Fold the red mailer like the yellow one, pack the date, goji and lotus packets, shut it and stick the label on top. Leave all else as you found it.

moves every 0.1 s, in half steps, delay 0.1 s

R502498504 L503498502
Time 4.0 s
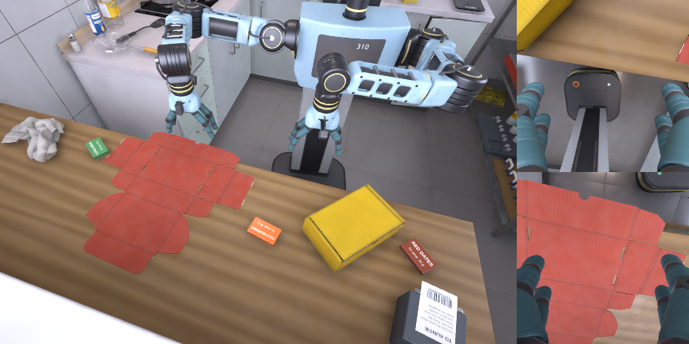C551 R450643408500600500599500485112t519434631i519566631m481566631r481434631e444598484 L540640389500600500401500514111t519566631i519434631m481434631r481566631e615597394

R502494504 L502496501
R502484504e499490497 L502484501e497486501
R502470501e499474497 L502470501e497470501
R502452501e499460497 L503452502e497454501
R503438502e499458495 L503438502e497446501
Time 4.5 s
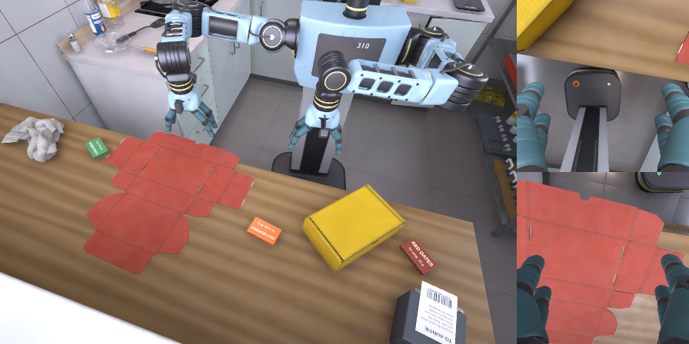C551 R450640408500600500599500485112t519434631i519566631m481566631r481434631e444594484 L539637389500600500401500514111t519566631i519434631m481434631r481566631e615593394

R502434504e498454496 L503434502e497442501
R502434504e499450497 L502434501e497440501
R501440503e499448497 L501440503e497442501
R501442503e499446497 L502442504e497444501
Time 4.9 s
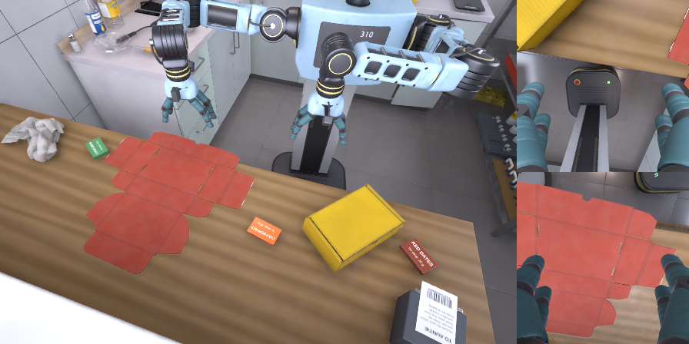C551 R450630408500600500599500485112t519434631i519566631m481566631r481434631e444586483 L540627389500600500401500514111t519566631i519434631m481434631r481566631e615583394

R502444504e499448497 L503444502e498446499
R502442504e500444500 L503442502e498444499
R503438502e499444497 L503440502e497440501
R503440502e499444497 L503442502e497442501
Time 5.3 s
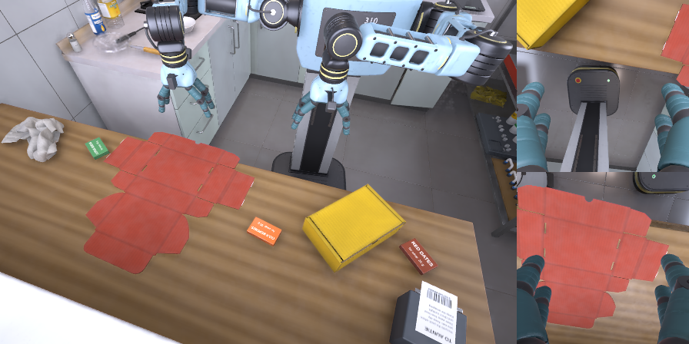C551 R450621408500600500599500485112t519434631i519566631m481566631r481434631e444577483 L540618389500600500401500514111t519566631i519434631m481434631r481566631e615574394

R502444504e499446497 L503444502e497444501
R502446504e500446500 L502448501e497446501
R502454504e499444502 L502454501e498450499
R502466504e500454500 L502468501e498462499
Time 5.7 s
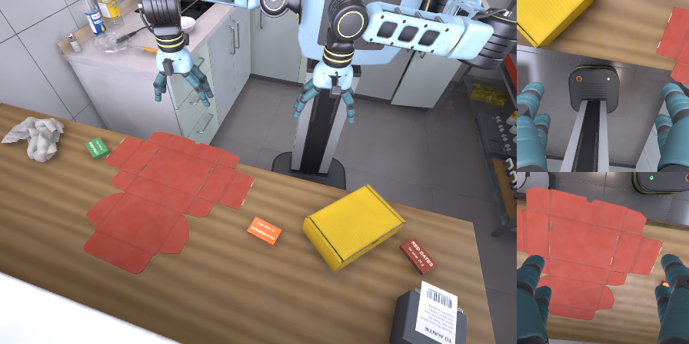C551 R450612408500600500599500485112t519434631i519566631m481566631r481434631e444567483 L540609389500600500401500514111t519566631i519434631m481434631r481566631e615565394

Re500472500
hold
hold
hold
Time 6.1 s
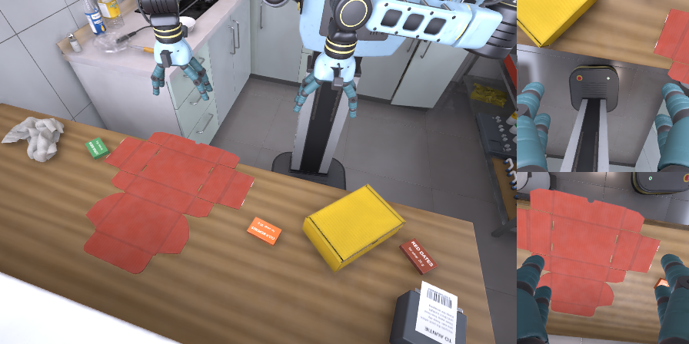C551 R450609408500600500599500485112t519434631i519566631m481566631r481434631e444564484 L540606389500600500401500514111t519566631i519434631m481434631r481566631e615562394

L502496504
L501498510504500505500
L495500520513500513500e511506497
L488502532524498522500e519508495
L478498548539496533500e527514493
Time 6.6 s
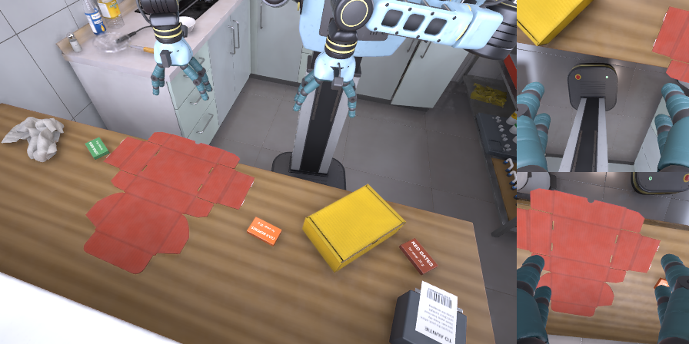C551 R450609408500600500599500485112t519434631i519566631m481566631r481434631e444564484 L539606390497600504401496514111t519566631i519434631m481434631r481566631e617563393

L472488562551494543500e542518492
L466470573566488553500e552524491
L460444574579480563500e565530492
L457412568590468572500e578534495
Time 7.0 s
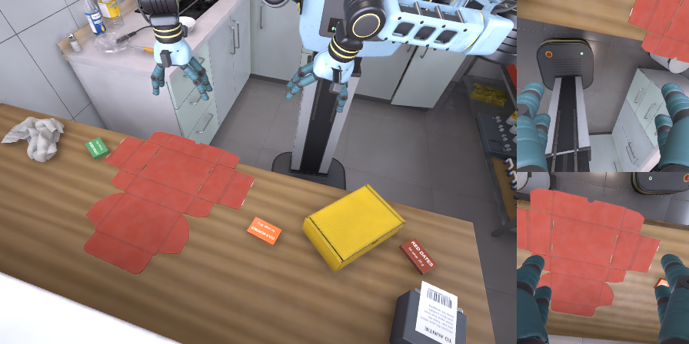C551 R450609408500600500599500485112t519434631i519566631m481566631r481434631e444564484 L533604401474591531405470506111t519566631i519434631m481434631r481566631e625566392

L460380548598456577500e584538499
L468350511609440579500e596544504
L481332461617424577500e602546512
L505334403626410571500e610546522
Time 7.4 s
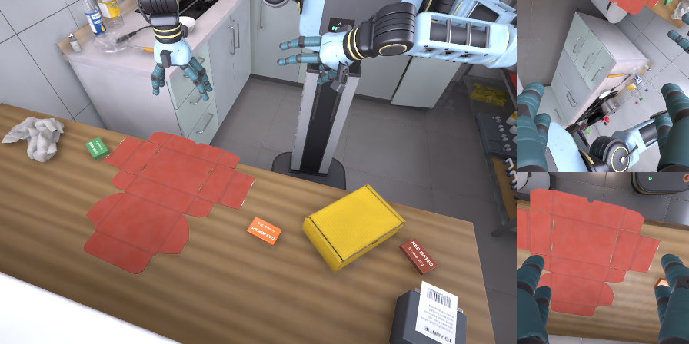C551 R450609408501600500599500485112t519434631i519566631m481566631r481434631e444563484 L525584408432546557428444460111t519566631i519434631m481434631r481566631e639572392

L535358341632396560500e611550532
L569406292638386546500e613548542
L606474261644380528500e614544552
L641554261649378508500
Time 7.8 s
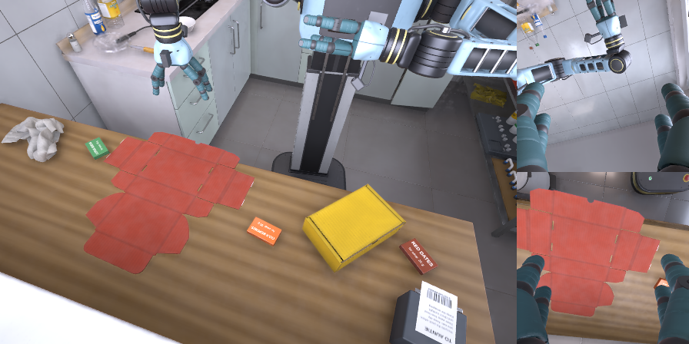C551 R450609408501600500599499485112t519434631i519566631m481566631r481434631e444563484 L529561383402488519484481403111t519566631i519434631m481434631r481566631e658578398

L662618292644384489500e599528564
L666650343631392471500
L663666407619406457500e563500550
L662672467610420445500e553490544
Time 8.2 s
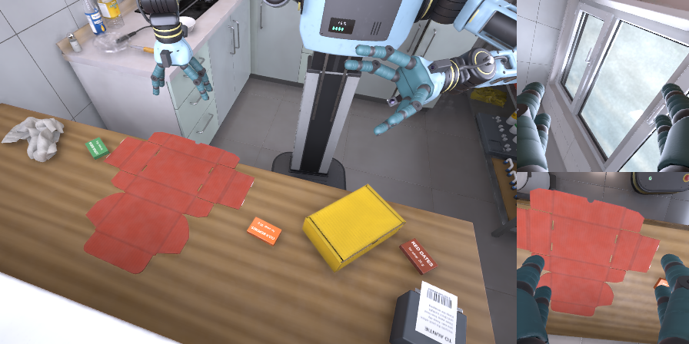C551 R450609408500600500599500485112t519434631i519566631m481566631r481434631e444563484 L554577348413506452544552427111t519566631i519434631m481434631r481566631e672580408

R501500503 L664668522604434439500e547486542
L662658569602448435500e542482539
L658638606597462435500e536484538
L648614631593472434500
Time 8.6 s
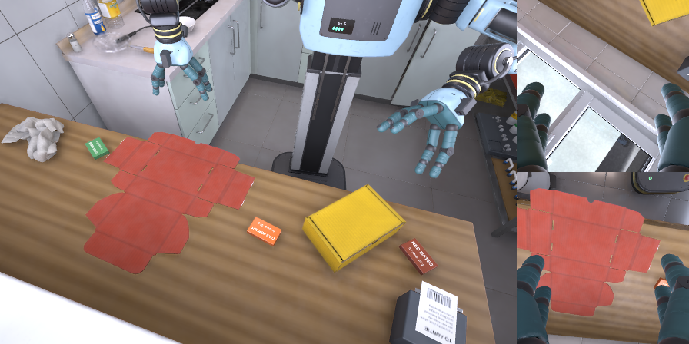C551 R450609408500600500599500485112t519434631i519566631m481566631r481434631e444564484 L580605350444561444580557483111t519566631i519434631m481434631r481566631e680578415

L638586643584482438500
L624560644576490443500
L609536626563496449500
L596520585545502452500
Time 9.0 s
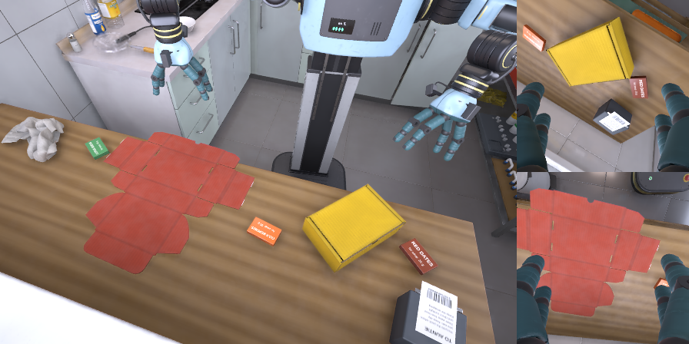C551 R450609408500600500599500485112t519434631i519566631m481566631r481434631e444564484 L602620372475593475595529512111t519566631i519434631m481434631r481566631e685576420

L581508544527508458500
L562502516513508466500
L542498504506506478500
L522498502503504488500
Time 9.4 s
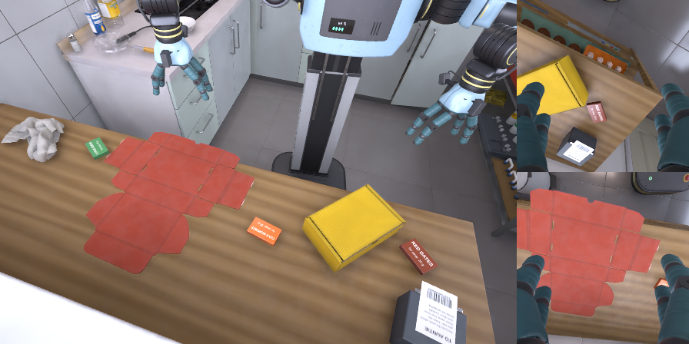C551 R450609408500600500599500485112t519434631i519566631m481566631r481434631e444564484 L615622380495599490599506512111t519566631i519434631m481434631r481566631e685576421

hold
hold
hold
hold
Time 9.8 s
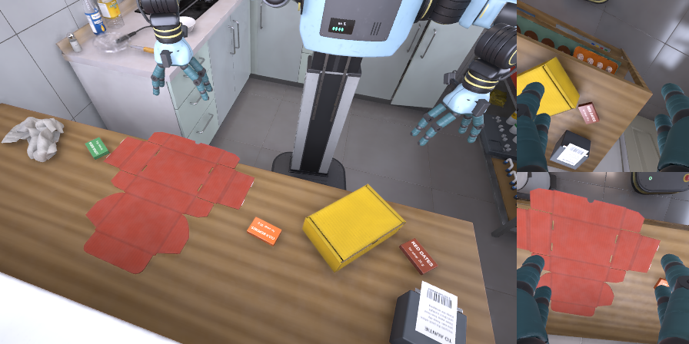C551 R450609408500600500599500485112t519434631i519566631m481566631r481434631e444564484 L617622380499600491599502511111t519566631i519434631m481434631r481566631e685575421

hold
hold
L502498504
hold
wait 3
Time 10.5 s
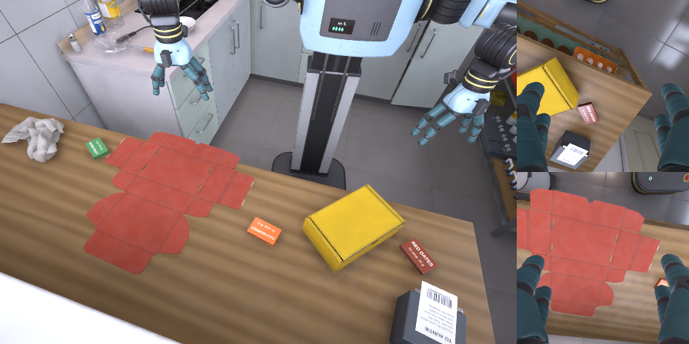C551 R450609408500600500599500485112t519434631i519566631m481566631r481434631e444564484 L617622381499600491599502511111t519566631i519434631m481434631r481566631e685575421

R503500502
R509506501498504499500
R522518499499510497500e498516496
R540530496500516493500e495534490
R562542490499522490500e492548481
R584548480497524489500e493560473
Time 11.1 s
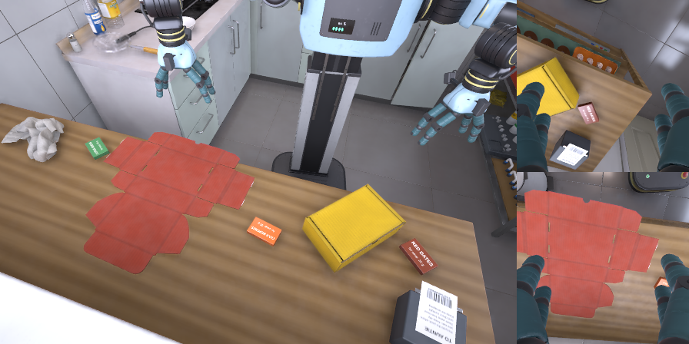C551 R454612407502600500598498480112t519434631i519566631m481566631r481434631e444568482 L617622381499600491599502511111t519566631i519434631m481434631r481566631e685575421

R607548473497524489500e496568456
R629542468496520491500e500566437
R642532466496516495500e504546428
R647520469496512500500e507526418
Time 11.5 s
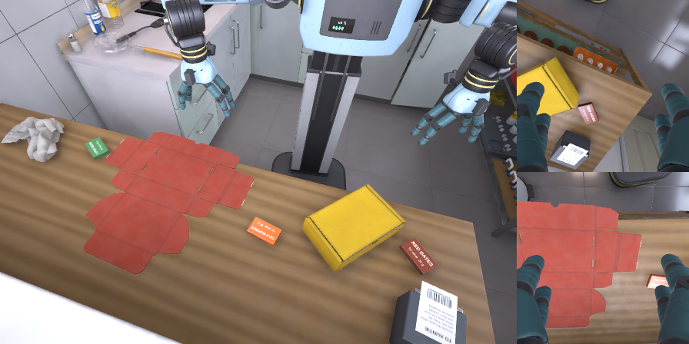C551 R471620403508600498594492467112t519434631i519566631m481566631r481434631e443578474 L617622381499600491599502511111t519566631i519434631m481434631r481566631e685575421

R640510477494510506500e513506412
R626502485492508509500e516494414
R602498493493506512500e513482428
R575498499494504510500e514480441
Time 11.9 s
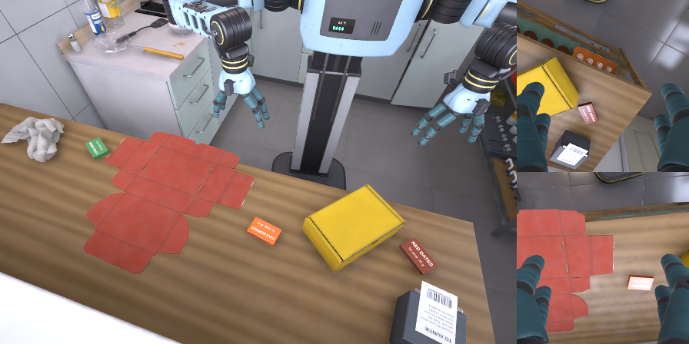C551 R492622398504600494592494462112t519434631i519566631m481566631r481434631e446579461 L617622381499600491599502511111t519566631i519434631m481434631r481566631e685575421

R550498502495504509500e511478458
R528498503e507488476
hold
L501500503
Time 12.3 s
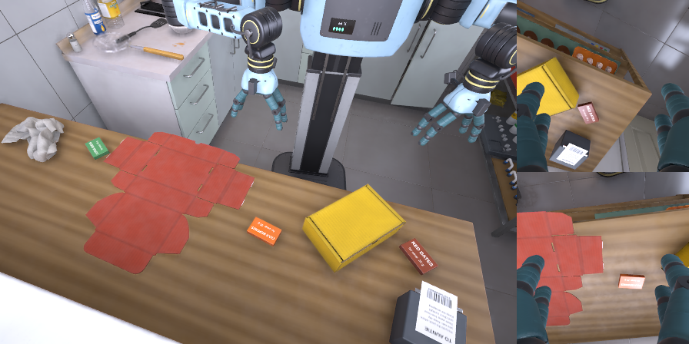C551 R501622398499600492592498460112t519434631i519566631m481566631r481434631e447576455 L617622381499600491599502511111t519566631i519434631m481434631r481566631e685575421

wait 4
R501498503
hold
hold
R510510511497500501500t500512500i500488500m500488500r500512500 L491512511497500501500t500488500i500512500m500512500r500488500
R520524517493500500500 L483524520495500501500
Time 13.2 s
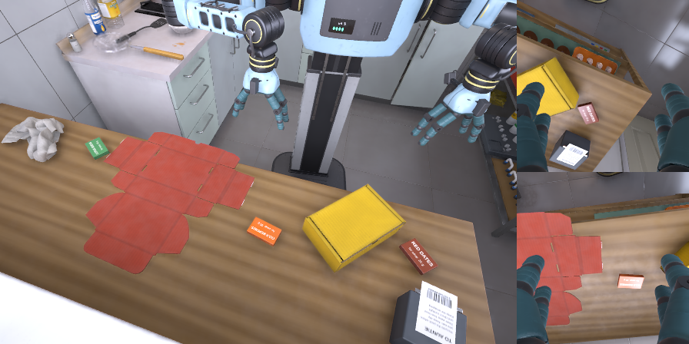C551 R501622398499600492592498460112t519435631i519565631m481565631r481435631e447576455 L617622381499600491599502511111t519565631i519434631m481434631r481566631e685575421

R529534522490500501500t500511499i500489499m500489499r500511499 L475534530493500500500t500489500i500511500m500511500r500489500
R532536521490500501500t500510499i500490499m500490499r500510499 L474536531490500501500t500489499i500510499m500510499r500490499
R525526517t500512500i500489500m500489500r500511500 L479526523t500489500i500511500m500511500r500489500
Rt500513500i500488500m500488500r500512500 Lt500489500i500511500m500511500r500489500
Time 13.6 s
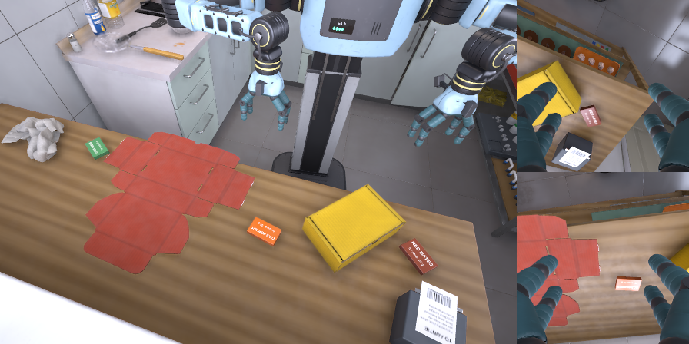C551 R505627401498599487592497460083t519451631i519550631m481550631r481450631e447578456 L613627384498599487599503511083t519549631i519450631m481450631r481550631e685577421

Rt500513500i500488500m500488500r500512500 Lt500488500i500512500m500512500r500488500
Rt500512500i500488500m500488500r500512500 Lt500488500i500511500m500511500r500489500
Rt500512500i500488500m500488500r500512500 Lt500488500i500511500m500511500r500489500
Rt500512500i500488500m500488500r500512500 Lt500488500i500512500m500512500r500488500
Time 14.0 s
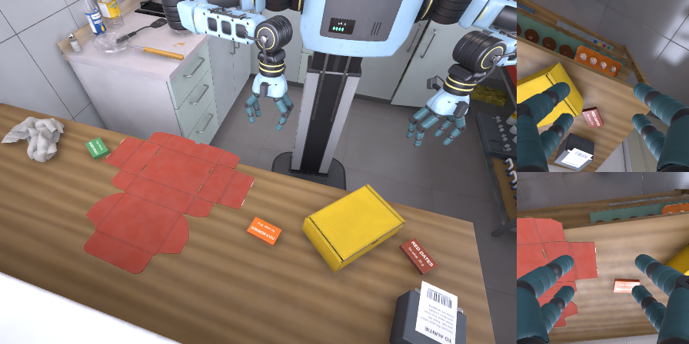C551 R506628401498599486592496460053t519467631i519536631m481536631r481464631e447578456 L612628385498599486599504511055t519534631i519463631m481463631r481537631e685577421

Rt500512500i500488500m500488500r500512500 Lt500488500i500512500m500512500r500488500
Rt500512500i500488500m500488500r500512500 Lt500487500i500513500m500513500r500487500 B500497499
Rt500510500i500487500m500487500r500513500 Lt500489500i500513500m500513500r500487500 B500489496
Rt500505500i500489500m500489500r500511500 Lt500494500i500512500m500512500r500488500 B501479493
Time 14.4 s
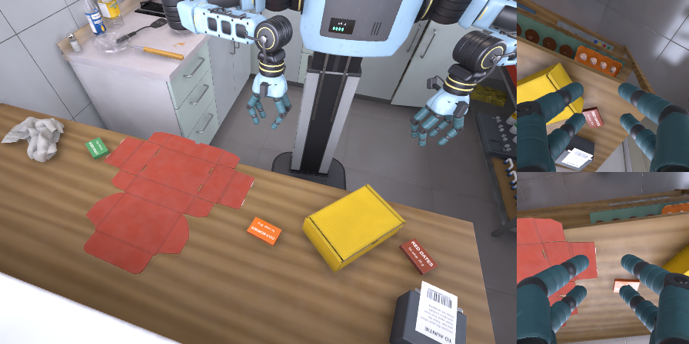C551 R506628402498599486592496460024t519482631i519522631m481522631r481478631e445578456 L612628385498599486599504511025t519518631i519477632m481477632r481523632e683577420

Rt500503500i500494500m500494500r500506500 Lt500496500i500506500m500506500r500494500 B501469489
Rt500502499i500497499m500497499r500503499 Lt500497499i500503499m500503499r500497499 B501459486
Rt500508497i500490496m500490496r500510496 Lt500499500i500502500m500502500r500498500 B501451483
Rt500501500i500499500m500499500r500501500 Li500502500m500502500r500498500 B502444480
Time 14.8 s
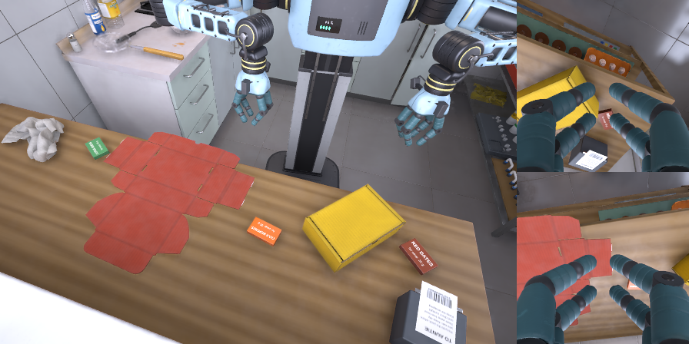C551 R489628405497599486590496457011t519487631i519514631m481514631r481486631e428578464 L595629386497599486600504507011t519513631i519485631m481485631r481515631e664577418

Rt500498501 B502439478
B501435477
B501433477
B501432476
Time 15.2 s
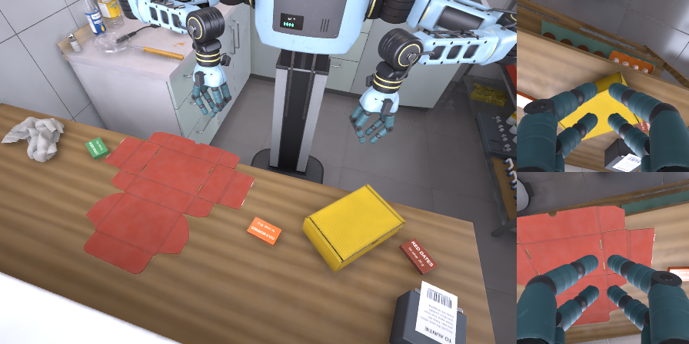C551 R458628414497599487587496451009t519487631i519513631m481513631r481487631e401578476 L563629388496599487600504501010t519513631i519487631m481487631r481513631e634577416

B502433476
B501435477
B501439479
B501445481
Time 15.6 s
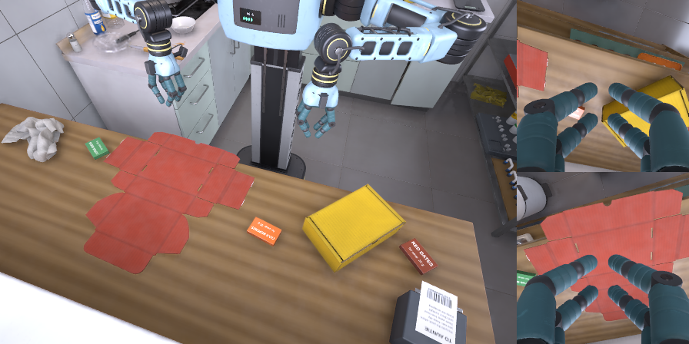C551 R426628426496599487584496445010t519487631i519513631m481513631r481487631e374578492 L528628393496599487600503494010t519513631i519487631m481487631r481513631e602577416

B502452483
B501460485
B501469489
B501478492
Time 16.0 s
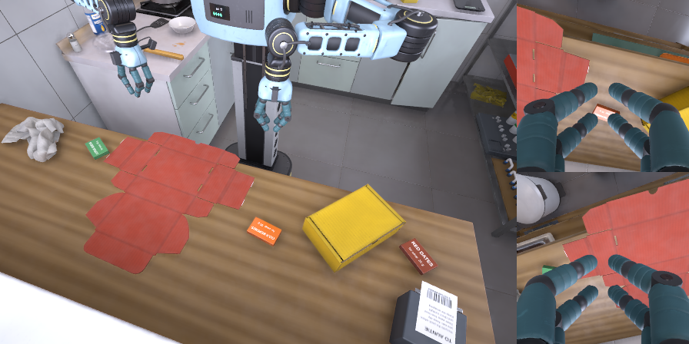C551 R404629436496599487581496442010t519487631i519513631m481513631r481487631e357578502 L504628398495599487599503489010t519513631i519487631m481487631r481513631e582577417

B501489496
hold
hold
hold
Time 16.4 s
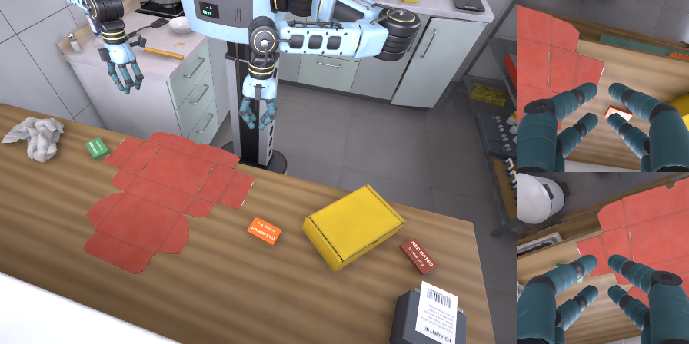C551 R400628438495599487580496441010t519487631i519513631m481513631r481487631e354578504 L500628399495599487599503488010t519513631i519487631m481487631r481513631e579577417

hold
hold
R493528508497490486500 L478526513509510512500
R492558509495478469500 L459558522517522526500
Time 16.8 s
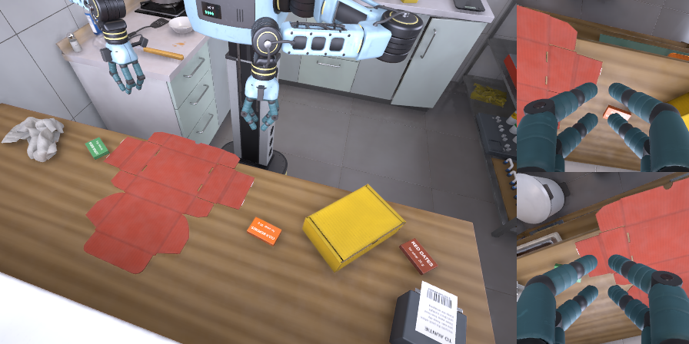C551 R400628438495599487581496441010t519487631i519513631m481513631r481487631e354578505 L500628398495599487599504488010t519513631i519487631m481487631r481513631e578578417

R487598513492466451500 L438598533526534541500
R485624514488460442500 L426622537530540551500
R483648513488464446500 L430644535530538548500
R487658511489472456500 L443654529523530539500
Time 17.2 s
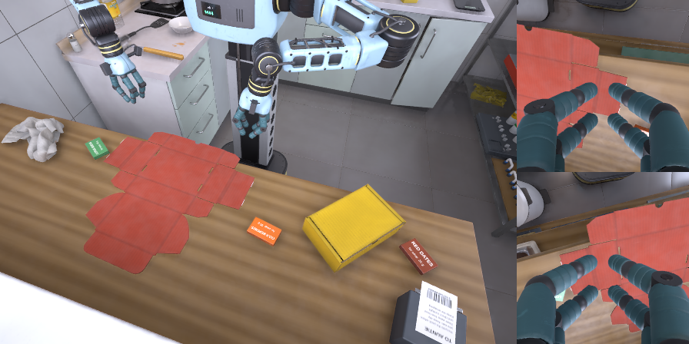C551 R399644439523596485586472457010t519487631i519513631m481513631r481487631e354581517 L490644404473596504593527473010t519513631i519487631m481487631r481513631e578585418

R491644507492482474500 L465644519512518526500
R497616505 L484618511
R501572505 L496574507e486522496
Le490510497
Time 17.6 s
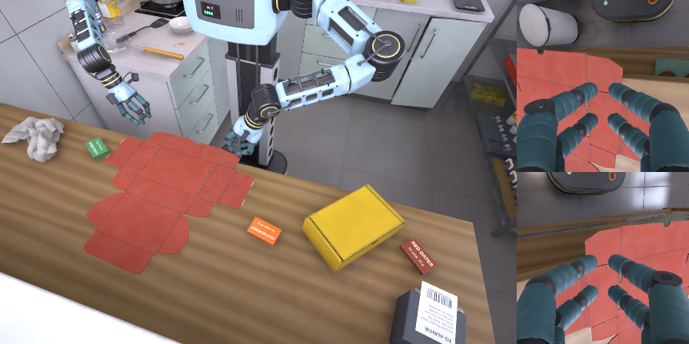C551 R398666440540591485584458467010t519487631i519513631m481513631r481487631e355586515 L483665406461591516585542467010t519513631i519487631m481487631r481513631e575593417

L501512503
L502502501500500500500
hold
hold
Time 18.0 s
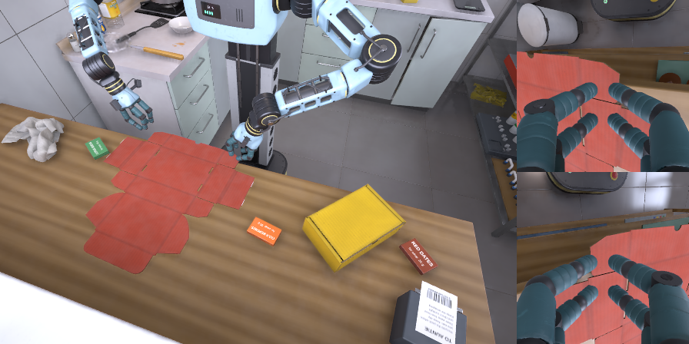C551 R398669440539591484584458467010t519487631i519513631m481513631r481487631e355587515 L483668407461591515584542467010t519513631i519487631m481487631r481513631e574593417

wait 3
R502498501
hold
hold
R503524499 L499524502
R503546499 L498546503
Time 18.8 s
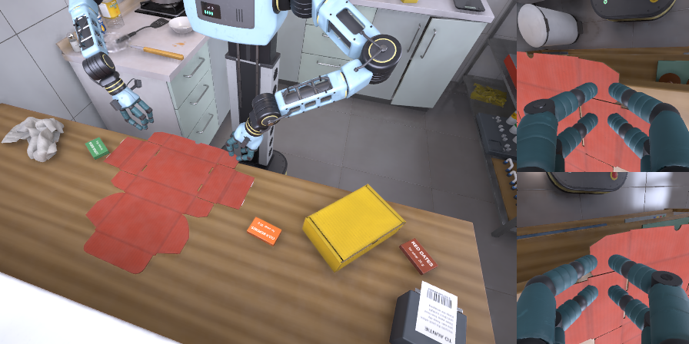C551 R398669440539591484585458467010t519487631i519513631m481513631r481487631e355587515 L483668407461591515584542467010t519513631i519487631m481487631r481513631e574593417

R504560500 L498560503
R502556501e504520477 L499556502
R502544501 L498544503
R503532502 L498532503
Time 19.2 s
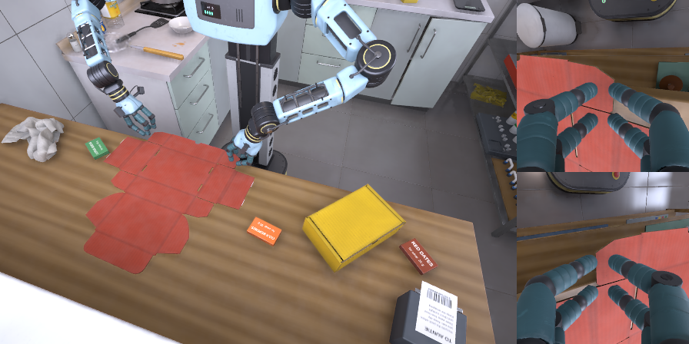C551 R399677440540591485584458467010t519487631i519513631m481513631r481487631e356591512 L483677407461591516584542467010t519513631i519487631m481487631r481513631e572597417

L500520504
R503510502500500500500
hold
Rr500495502 Lr500504502
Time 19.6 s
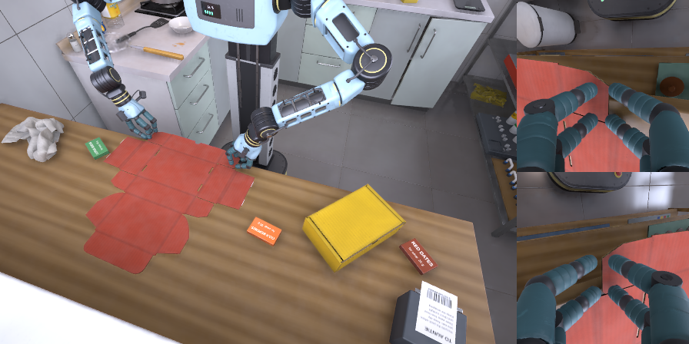C551 R399680440539591484585458467010t519487631i519513631m481513631r481491629e356591511 L482680407461591515584542467010t519513631i519487631m481487631r481510630e571598417

Rr500494503 Lr500505502
Rr500493503 Lr500506502
R508500498r500492504 L493500503r500507503
R519496495r500491504 L484496507r500508503
R523494493r500490504 L480494509r500508503
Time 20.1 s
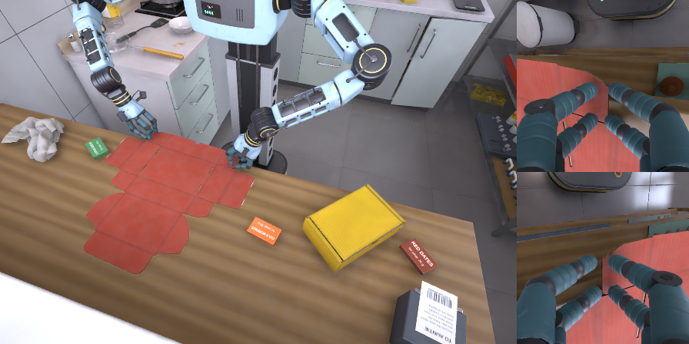C551 R399680440539591484585458467010t519487631i519513631m481513631r481490630e356591511 L482680407461591515584542467010t519513631i519487631m481487631r481511630e571598416

R519496495r500490504 Lr500508503
R516496496 L498496503
R525496494 L510496499
R537492489t500501500 L527492493
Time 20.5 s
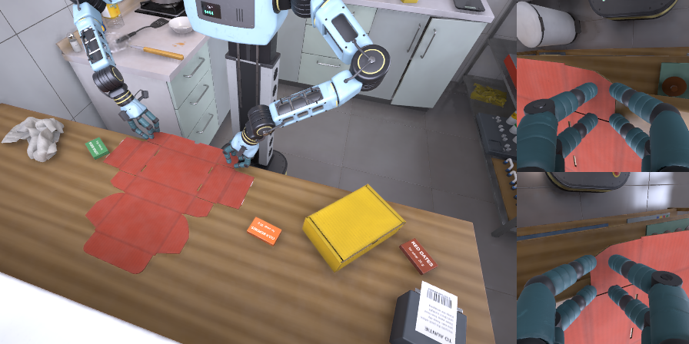C551 R402679439539591484585458467012t519485631i519513631m481513631r481484632e356592510 L481679408461591515584542467010t519514631i519487631m481487631r481515632e570598416

R553488485 L545484487r500502501
R561480483r500498501 L550476486t500498499
R561470483t500503499r500500501 L544470489r500499500
R553458485t500504499r500501500 L522460499r500497499
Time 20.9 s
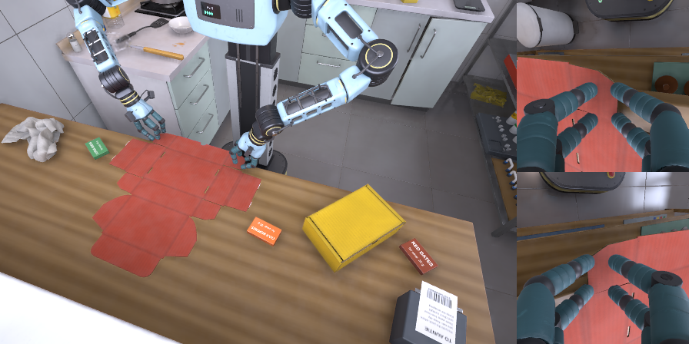C551 R410676436539591485585458467013t519484632i519513631m481513631r481482633e357593506 L488676405461591515584542467012t519515632i519487631m481487631r481517633e576595419

R549446485t500505498r500502499 L493448508t500496499r500496499
R554442481t500507498r500504498 L464442518t500495498r500496498
R568446476r500505498 L438446526t500494498r500495498e472496474
R590464467t500508497i500498499m500498499r500508497 L417464534t500493498r500494498
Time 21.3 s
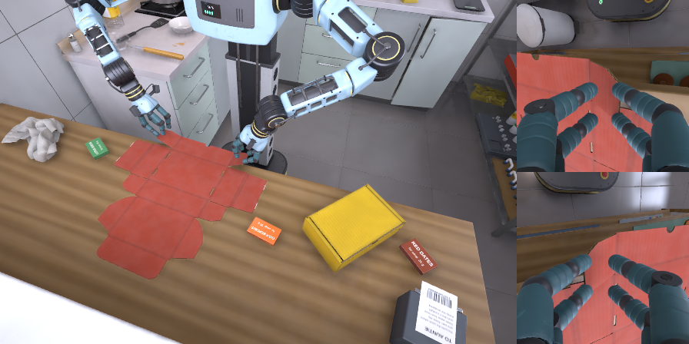C551 R417667434538591485585459467016t519481632i519513631m481513631r481481633e357592503 L485667407462591514585541467013t519516632i519487631m481487631r481517632e576592418

R605490461t500510496i500491497m500491497r500515495e526530422 L402490539t500495498i500502499m500502499
R610524456t500507497i500490496m500490496r500513496e535542414 L395524539t500496499i500509497m500508497r500492498
R602548458i500490496m500490496r500506499e543548416 L398548537t500498499i500514494m500514494r500493498
R583562466t500498502m500491496r500503500 L414564535t500502502i500509496m500509496r500499501
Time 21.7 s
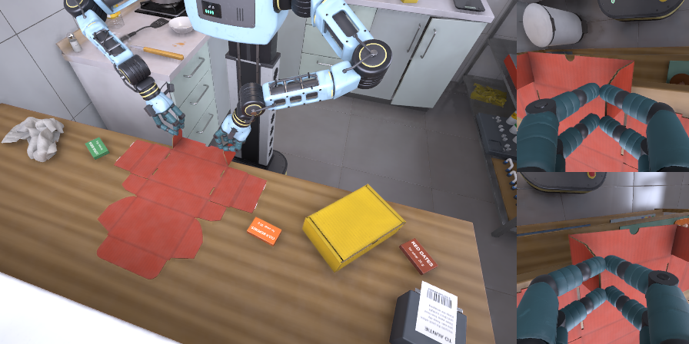C551 R433667427539591485585458467000t519496626i519508629m481509630r481497626e362598490 L470666413461591515584542467000t519502626i519491630m481491630r481502626e564597412

R563570477t500499502i500491496m500490496r500504499 L436572529t500505503i500505498m500505498r500502502
R543558486t500499501i500496498m500494497r500501500 L457560521t500505503i500502499m500502499r500504503
R526536495t500494503i500507503m500505502r500491504 L478536513t500507503i500494502m500495502r500509504
R511500502 L493498508r500507503
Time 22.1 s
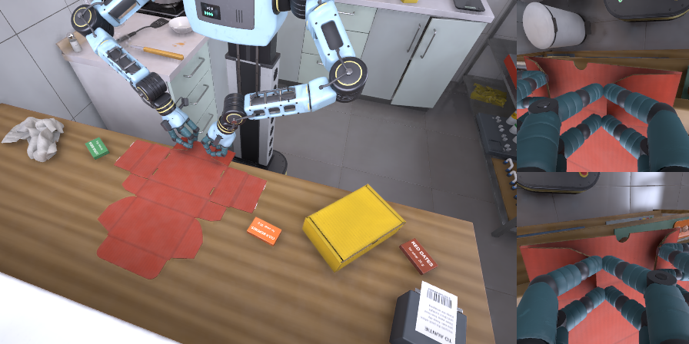C551 R442676424539591485585458467000t519492629i519507629m481508630r481494628e367604483 L461677416461591516584542467001t519509630i519492629m481491630r481508629e555604411

R498456503i500506502 L504456500t500505501m500496501
R483420509t500497501 L516420496
R466398514t500498501 L535398488t500501500i500499500r500502500
R432406520m500501500 L557404464t500499500
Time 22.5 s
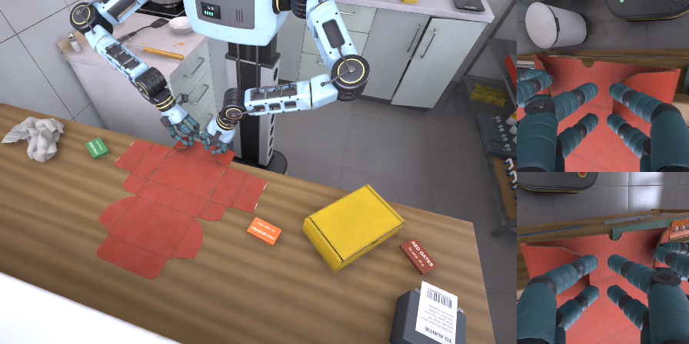C551 R440667425539591484584458467010t519487631i519513631m481512631r481488631e365600485 L463667415461591515584542467010t519514631i519487631m481487631r481513631e559600410

R391432523 L582432426
R357470517t500501500 L600470392
R337506507 L611504373
R332532497e481470563 L616528369e545474522
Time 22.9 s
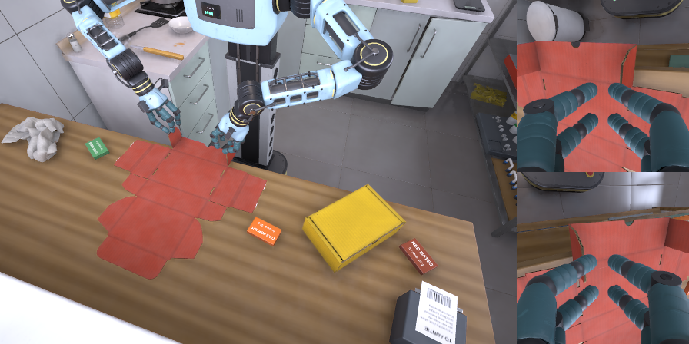C551 R420659427539591484584458467010t519487631i519513631m481513631r481487631e358592498 L477659401461591516584542467009t519513631i519487631m481487631r481513631e570592414

R331544490 L618542370
R337556488 L615554375
R344566488 L611566380
R374574492 L592574406
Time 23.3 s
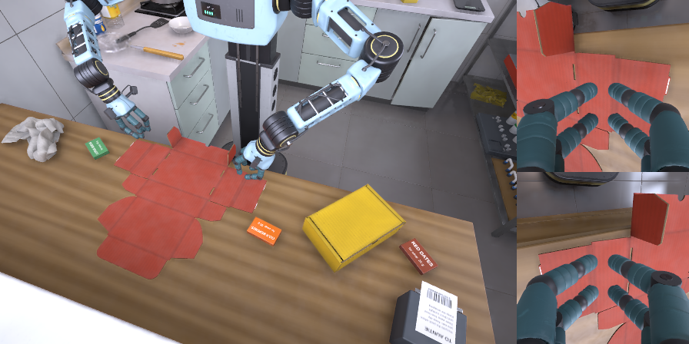C551 R394668425540590485584457467010t519487631i519513631m481513631r481487631e356591504 L495667380460590516584543467009t519513631i519487631m481487631r481513631e574591416

R418576497 L561576441
R461562500 L530564474
R486538503 L511540493
R498516503
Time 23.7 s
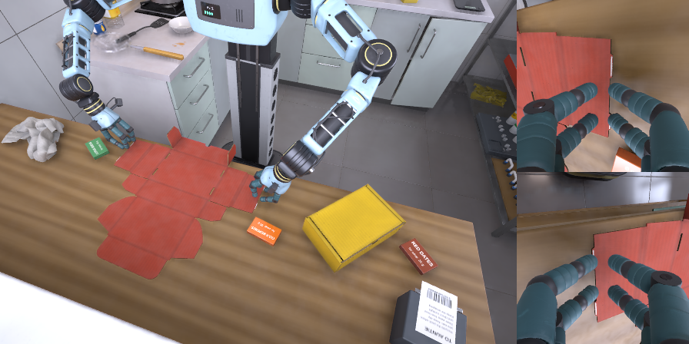C551 R383678425540590485584457467010t519487631i519513631m481513631r481487631e358594502 L503678372460590516584543467009t519513631i519487631m481487631r481513631e571595415

hold
hold
hold
R504502498 L493502503
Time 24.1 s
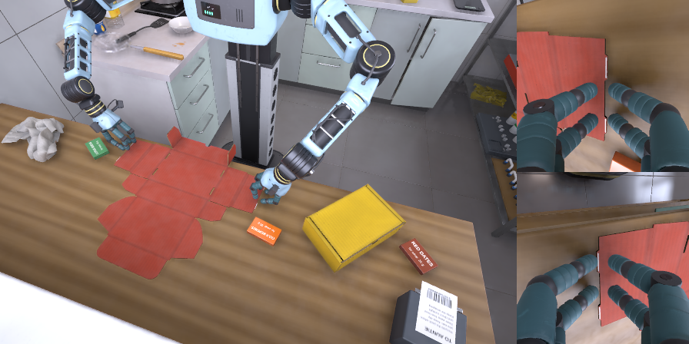C551 R383679425540591484584458467010t519487631i519513631m481513631r481487631e358595502 L503679372461591515584542467009t519513631i519487631m481487631r481513631e571596415

R508504495 L487504506
R513504494 L480504509
R519502492t500499500 L478502510
R517502494 L481500508
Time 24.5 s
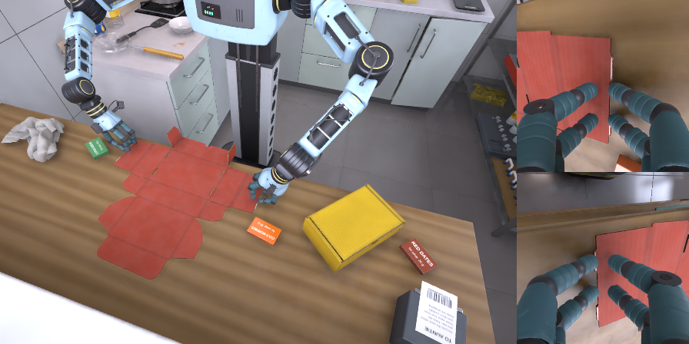C551 R384679424539591484584458467009t519488631i519513631m481513631r481488631e358595501 L500679373461591515584542467009t519513631i519487631m481487631r481513631e570596415

R514500497r500499500
R510494499 L492494505r500499500
R508486498 L493486503r500498500
R511474497 L492472505
